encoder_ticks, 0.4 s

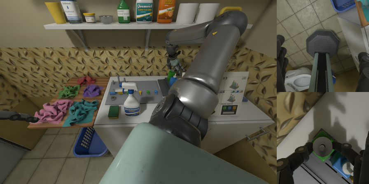R joints 23 123 -55 84 -63 3 -96, 189 -871 1006, -13 -49 -86, -97 24 1, 29, tips 0 -25 145, 23 85 142, 0 22 146, -23 78 145. L joints 142 10 -117 96 -69 49 -97, 485 29 1132, 0 0 -100, 0 -100 0, 126, tips 0 76 145, 23 -74 147, 0 -74 147, -23 -74 147. Torso joints 677. Base. Head -61 42. Camera 94 -75 1410, 36 -64 -68, -87 -49 0
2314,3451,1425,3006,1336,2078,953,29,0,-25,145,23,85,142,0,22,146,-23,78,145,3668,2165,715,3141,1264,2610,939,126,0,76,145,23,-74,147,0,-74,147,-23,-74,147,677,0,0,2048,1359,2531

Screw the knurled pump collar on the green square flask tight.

2315,3450,1423,3005,1339,2079,951,33,0,-27,145,23,85,142,0,24,146,-23,81,144,3668,2165,715,3141,1264,2610,939,126,0,76,145,23,-74,147,0,-74,147,-23,-74,147,677,0,0,2048,1360,2531
